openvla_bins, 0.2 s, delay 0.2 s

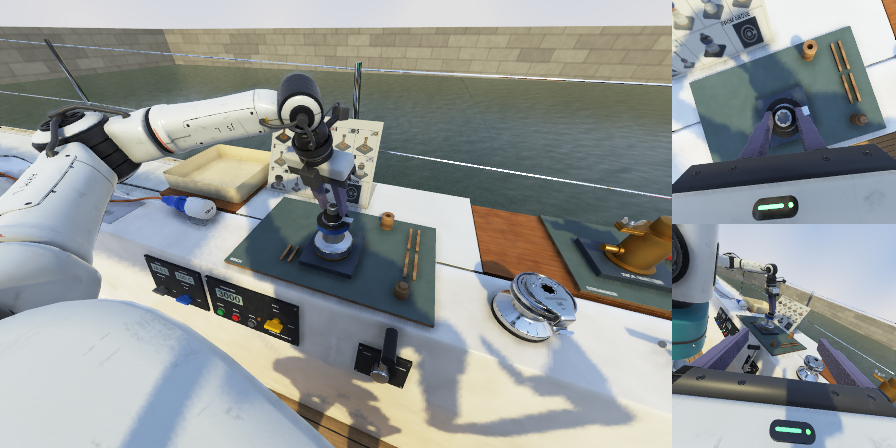R 355 226 74, -47 -52 72, 86 -46 22, 128. L -6 -42 544, 17 51 84, 87 32 -37, 42. Base. Head 33 40. Camera 495, 0 -76 -65

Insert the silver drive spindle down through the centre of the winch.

128 128 128 128 128 128 255 126 115 114 128 128 128 164 128 128 128 128 128
